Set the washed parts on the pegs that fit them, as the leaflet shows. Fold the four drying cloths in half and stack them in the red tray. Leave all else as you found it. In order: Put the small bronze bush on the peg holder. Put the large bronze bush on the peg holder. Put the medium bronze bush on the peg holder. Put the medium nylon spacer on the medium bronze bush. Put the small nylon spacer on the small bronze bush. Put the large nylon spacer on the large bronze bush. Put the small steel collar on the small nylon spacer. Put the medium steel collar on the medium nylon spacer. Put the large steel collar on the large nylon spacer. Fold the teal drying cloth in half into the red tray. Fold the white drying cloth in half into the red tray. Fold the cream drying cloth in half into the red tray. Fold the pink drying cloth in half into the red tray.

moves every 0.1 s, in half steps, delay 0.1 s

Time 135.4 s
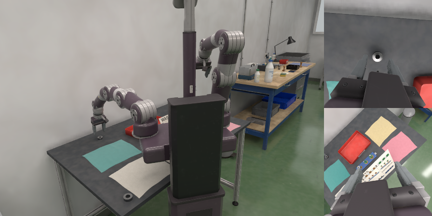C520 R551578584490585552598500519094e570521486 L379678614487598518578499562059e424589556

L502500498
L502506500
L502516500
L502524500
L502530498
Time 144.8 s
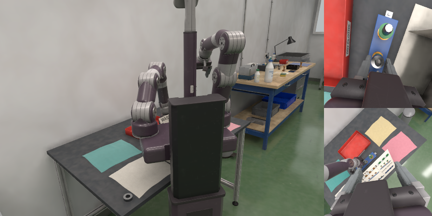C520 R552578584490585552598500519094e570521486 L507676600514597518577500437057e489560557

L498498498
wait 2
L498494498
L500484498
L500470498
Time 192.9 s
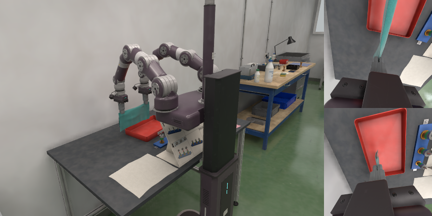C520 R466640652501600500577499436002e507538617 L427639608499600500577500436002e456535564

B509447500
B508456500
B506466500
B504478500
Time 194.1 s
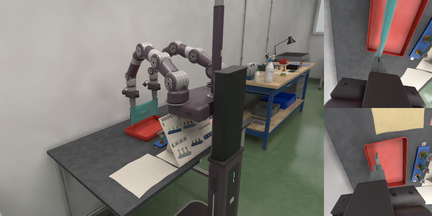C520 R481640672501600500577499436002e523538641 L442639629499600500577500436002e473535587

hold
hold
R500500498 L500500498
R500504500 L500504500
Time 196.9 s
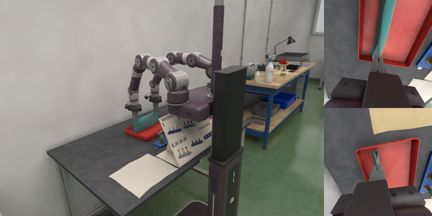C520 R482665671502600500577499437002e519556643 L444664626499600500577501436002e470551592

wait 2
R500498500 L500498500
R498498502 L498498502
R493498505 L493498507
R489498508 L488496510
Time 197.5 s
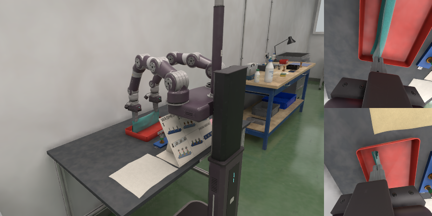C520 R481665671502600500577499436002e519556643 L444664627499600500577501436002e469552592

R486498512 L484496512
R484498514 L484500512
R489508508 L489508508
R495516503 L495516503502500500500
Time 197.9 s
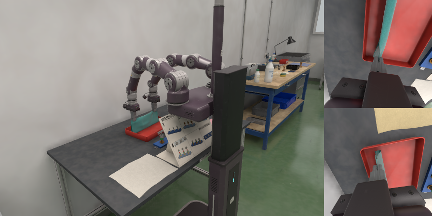C520 R478666674502600500577499436002e518559644 L441665629500600500577500436002e468554593

R505518497 L505518497
R511518492 L512518490
R516516486 L516516486
R516516486 L516516486
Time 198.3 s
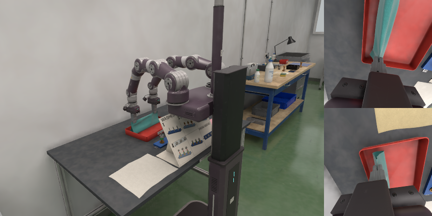C520 R479670673502600500577499436002e518563644 L441669629500600501577501436002e468557593

R516516486 L516516486
R516516486 L516516486
R516514486 L516516486
R516516486 L516516486
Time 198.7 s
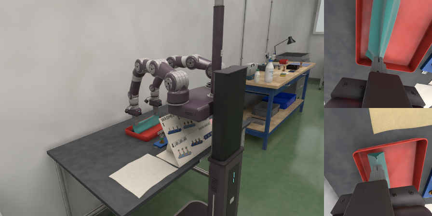C520 R482674671502600500577499437002e518563644 L444672626500600501577501436002e469558593

R514514488 L514514488
R512512490 L512510490
R509508493 L509508491
R507504495 L507504495
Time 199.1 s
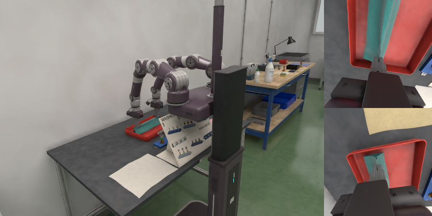C520 R484677669502600500577499437002e518563644 L447676624500600501577501436002e469559593

hold
L502498498
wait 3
R505498497 L505498497
R507498495 L507498495
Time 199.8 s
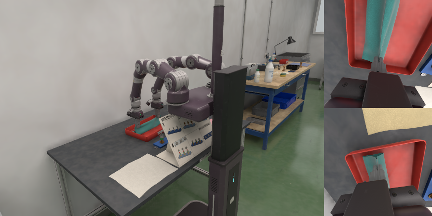C520 R485677668502600500577499437002e518564644 L447676624500600501577501436002e469560593

R511498492 L511498492
R516496486 L514496488
R518496484 L518494484
R521496483 L521496481
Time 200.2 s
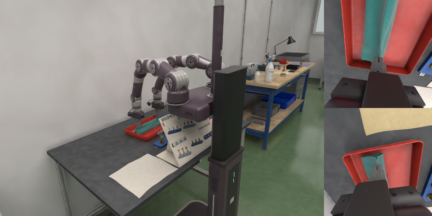C520 R487677667502600500577499437002e518562643 L449676622499600501577501436002e470558593

R521496481 L521496481
R521496481 L521496481
R523498481 L523496481498500498500
R521496483 L521496483
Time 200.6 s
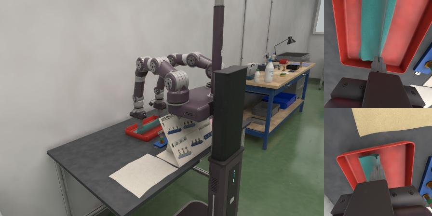C520 R491677663502600500577499437002e519559642 L453676619499600501577501436002e471556593

R519496482 L518496484
R516496486 L516498486
R514498490 L514498488
R509498493 L509498493
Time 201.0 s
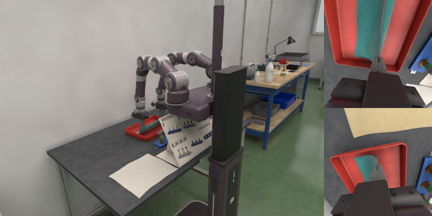C520 R494676660502600500577499437002e519556642 L457675616500600500577500436002e472554593

L505498497
hold
hold
R503500496 L503500496
R505504495 L505502497
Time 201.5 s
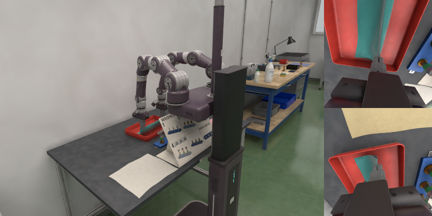C520 R495676659502600500577499437002e519556642 L458675615500600500577500436002e472553593

R507508493 L507508493
R511512492 L511512492
R514516490 L514518488
R514520490 L514520488
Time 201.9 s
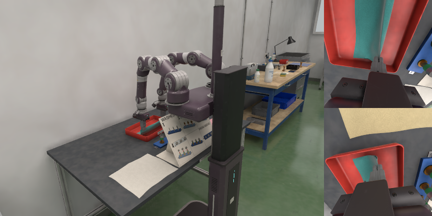C520 R497678658502600500577499437002e519557642 L459677614500600500577500436002e473555593

R512522490 L514522488
R512522490 L512522490
R512524490 L512524490
R512524490 L512524490
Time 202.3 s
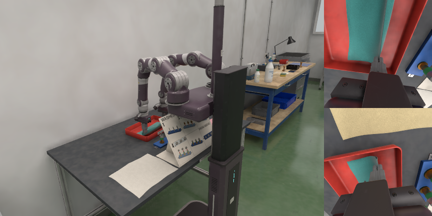C520 R499683656502600500577499436002e519560642 L461682612500600500577500436002e473558594

R509522491 L509522491
R507518493 L507518493
R507512495 L505512495
R505506497 L505506497502500502500
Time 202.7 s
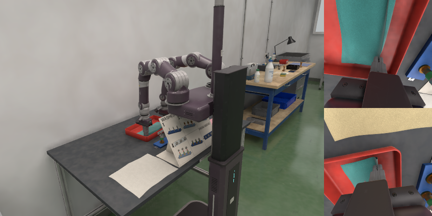C520 R501688655502600500577499437002e519564642 L463687610500600500577500436002e473562595

hold
R502502498
hold
L500500500
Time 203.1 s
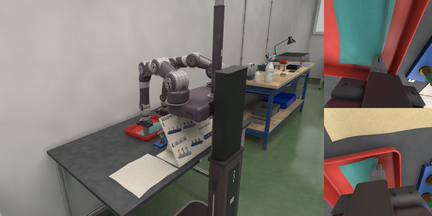C520 R501689655502600500577499437002e519565642 L464688610499600501577501436002e473563595

hold
hold
hold
R503498496500500500520 L505500497500500500520
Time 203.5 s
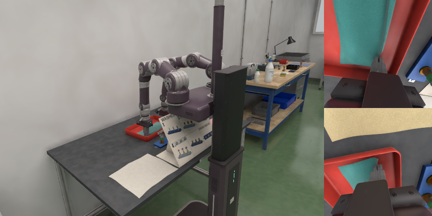C520 R501689655502600500577499437002e519565642 L464688610500600501577501436002e473563595

R505498495 L507500495
R509498491 L507498493
R509498491 L509498491
R509498493 L509498491
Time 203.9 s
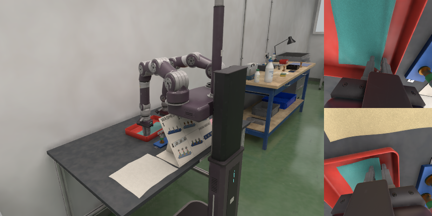C520 R502689654502600500577499437022e519565641 L464688609500600501577501436022e474563595

R507496495 L507496493
R505492495 L505492497
R503488496 L505490497
R505484497 L505484497
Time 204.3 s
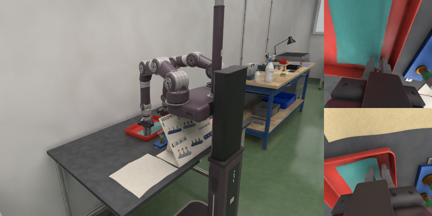C520 R503688653502600500577499437022e519564641 L466687608500600501577501436022e474562595

R505478497 L503476496
R502468498 L500466498
R500460498 L500460500
R498452502 L498454502
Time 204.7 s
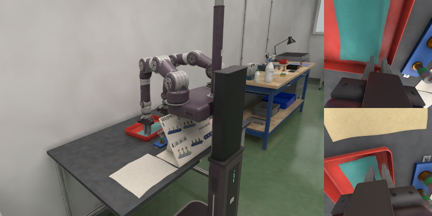C520 R504683653501600500577499437022e519559641 L466682608499600501577501436022e475558594

R495446503 L495448505
R491444509 L491444509
R486446510 L488446510
R486454510 L486454510
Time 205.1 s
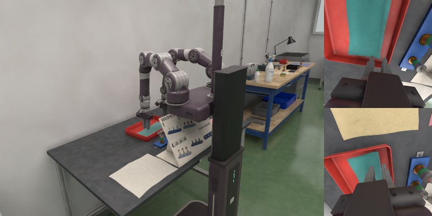C520 R502672654501600500577499437022e521550640 L464671610499600501577501436022e475548592

R486462510 L486462510
R491472509 L489472508
R493482507 L491482507
R497490504 L498492502
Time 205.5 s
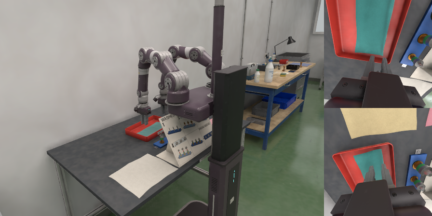C520 R499665656502600500577499437022e522544639 L462664612500600501577501436022e476542590

R500496500 L500496500
hold
hold
R496496501502500500528 L496498501500500500528
R487494506 L487494508
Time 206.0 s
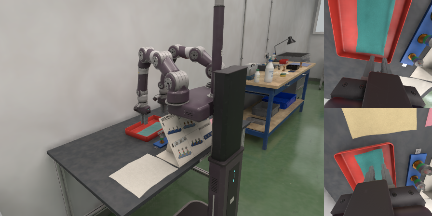C520 R499665657502600500577499437022e522544639 L461663612500600501577501436022e476542590

R476488515502502498500 L473488516500502500500
R465484521 L462484525
R454480526502504498500 L451480531500504500500
R447478529505504497500 L444478536500504500500
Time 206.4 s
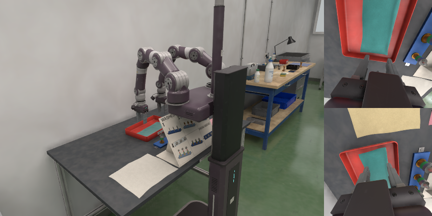C520 R494663660503600501577499436050e521545639 L456662615500600500576500436050e474542590

R445476532505504497500 L442476538500504500500
R447476531504504499500 L444478538500504500500
R452478527504504499500 L448478535502504502500
R460480525502504498500 L455482530502504502500
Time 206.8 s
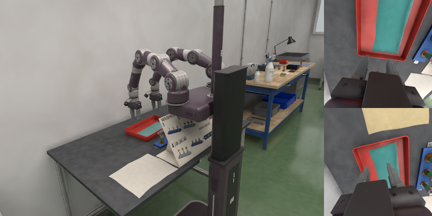C520 R483658666505600504575499433050e518548639 L444657623501600500574500433050e470545589

R471484516502502498500 L469486522
R482490510502502500500 L482490512500502500500
R493496503 L493494505
hold
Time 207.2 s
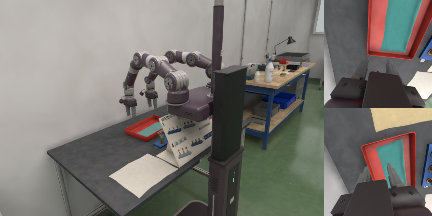C520 R476656670507600505573499432050e517552639 L437654628500600500573500431050e468548590

hold
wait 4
L502498500
hold
hold
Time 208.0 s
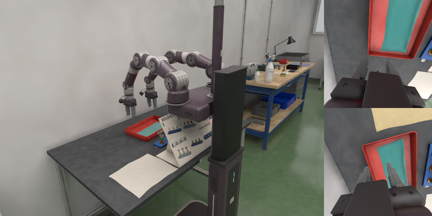C520 R475655670506600505573499432050e517552639 L436654629500600500573500431050e467548590

hold
B499501500
B495506500
B490512500
B484518500
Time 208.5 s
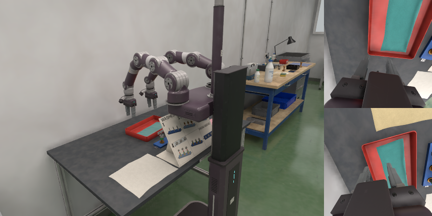C520 R475656669506600505573499432050e516552638 L436655628500600500573500431050e467548589

B479525500
B474531500
B469536500
B465541500
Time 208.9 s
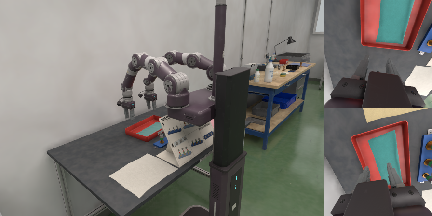C520 R474655654506600505573499432050e515552625 L435654613500600500573500431050e466548576

B461545500
B458549500
B456552500
B454554500
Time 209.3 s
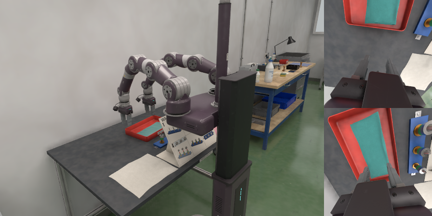C520 R472656629506600505573499432050e514552601 L434654588500600500573500431050e465548552

B452555501
B451557501
B452557500
B452556500
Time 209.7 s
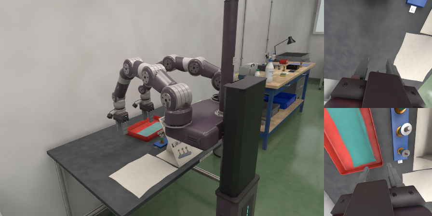C520 R470655599506600505573499432050e511552571 L431654557500600500573500431050e462548522

B453554500
B455552500
B458550500
B461546500
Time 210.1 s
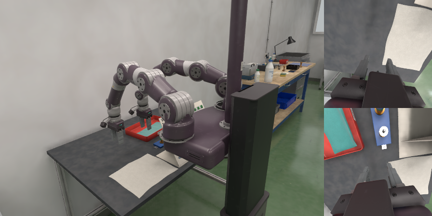C520 R468655569506600506573499432050e509553541 L429654527500600501573500431050e460548492

B465541500
B470536500
B474530501
B479525500
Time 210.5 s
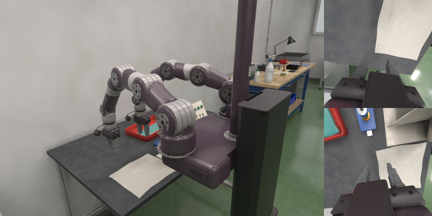C520 R466655547506600506573499432050e507553518 L427654506500600501573500431050e458549469

B484519500
B489512500
B495505500
hold
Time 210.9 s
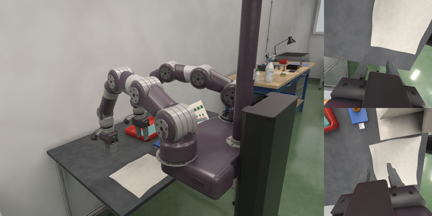C520 R465655538506600506573499432050e507553507 L426654496500600501573500432050e458549458

hold
hold
R503496496
hold
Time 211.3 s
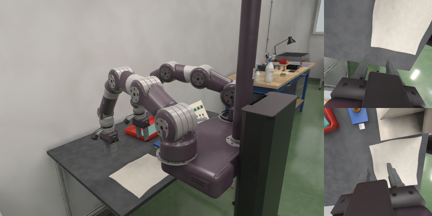C520 R465656539506600505573499432050e507553507 L427655497500600500573500431050e458549458

hold
hold
hold
hold
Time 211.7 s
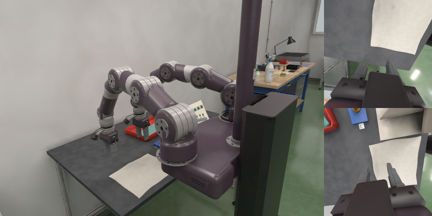C520 R466655538506600505573499432050e507552507 L427654497500600501573500431050e458548458

hold
R507504495 L507504495
R513512492 L513512492
R522524487 L522524487
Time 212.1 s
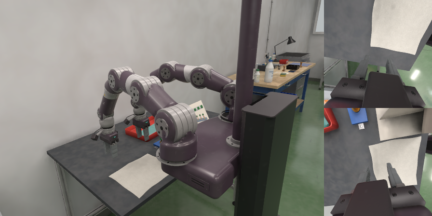C520 R466656538506600505573499432050e507552507 L427655496500600501573500431050e458548458

R531534484 L529532484
R537542481 L535540481
R537542479 L537542479
R537542479 L537542479
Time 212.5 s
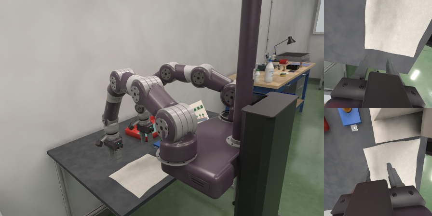C520 R472664535506600505573499432050e507553507 L433663493500600500573500431050e459550459

R537544479 L538542477
R537544479 L538544477
R537544479 L535544479
R535546479 L533546481
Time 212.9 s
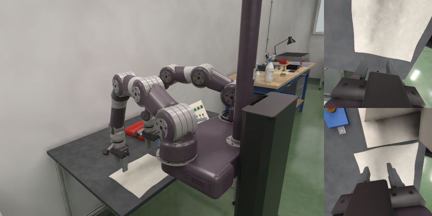C520 R480673531506600505573499432050e507556507 L440672489500600500573500431050e460554460

R531548482 L529546482
R522550487 L522550487
R511550494 L513550494
R505546497 L507544497
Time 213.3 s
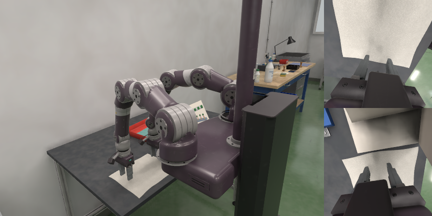C520 R485684528506600505573499432050e507563508 L445683486500600500573500431050e462561462

R502536498 L502536498
R502522498 L500524498
R502514498 L500514498
R502508498 L502506498
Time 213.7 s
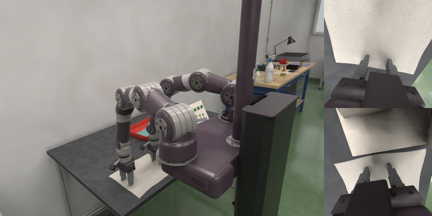C520 R485691528506600505573499432050e507570508 L446690486500600500573500431050e461569463

R500506498 L502506498
R500506498
L500504500
hold
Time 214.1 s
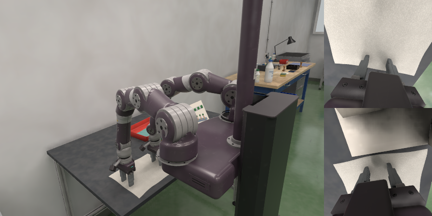C520 R485692528506600505573499432050e507572508 L446691486500600500573500431050e461570463

hold
R502506498500500500495 L500504500500500500495
R502504498
R500504500502500500495 L500504498500500500495
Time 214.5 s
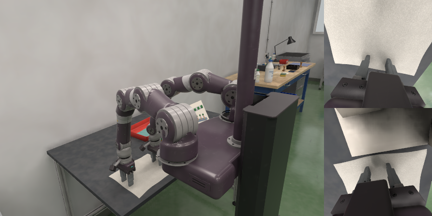C520 R485692528506600505573499432046e507572508 L446691486500600500573500432046e461570463

hold
R500504500500500500495 L502504498500500500495
hold
R500504500502500500495 L500504498500500500495
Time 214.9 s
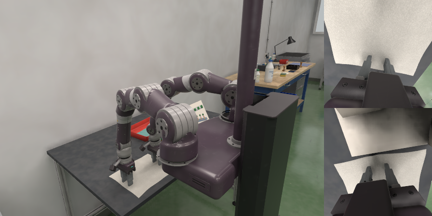C520 R485692528506600505573499432037e507572508 L446691486499600500573501432037e462570463

hold
R502504498500500500495 L502504498500502500495
hold
R500504500500500500495 L500504498500500500495
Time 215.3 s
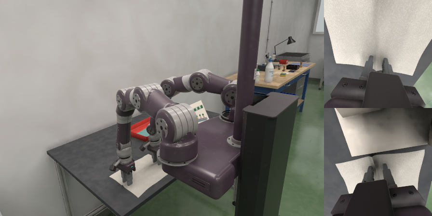C520 R485692528506600505573499432028e507572508 L446691486499600500573501431028e462570463

hold
R502504500502500498495 L500504498500500500495
hold
R502504498500500500495 L500504498500500500495
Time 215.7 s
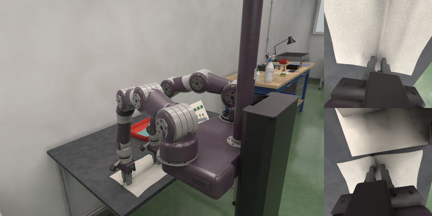C520 R485692528506600506573499432020e507572508 L446691486499600500573501431020e462570463

hold
R502504500500500500495 L500504498500500500495
hold
R502504498500500498497 L502504498500500500497
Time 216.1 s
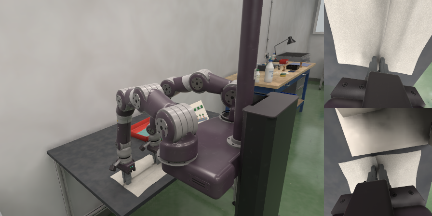C520 R485692528506600505573499432011e507572508 L446691486500600500573501432011e462570463

hold
R504504499500500500497 L502504498500500500497
hold
hold
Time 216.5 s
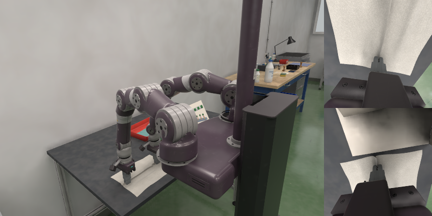C520 R485692528506600505573499432002e507572508 L446691486499600500573501432002e462570463

R505502497 L500500498
R505496497500500498497 L500496498500500500497
R503488496 L500488498
R501478496 L499478496
